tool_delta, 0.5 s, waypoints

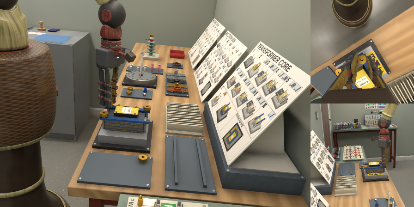R -122 396 893, -1 100 0, 53 0 85, 24. Base. Camera 498, 4 41 91, 100 -9 0

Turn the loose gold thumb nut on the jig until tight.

R500500500500500623492 B500500500
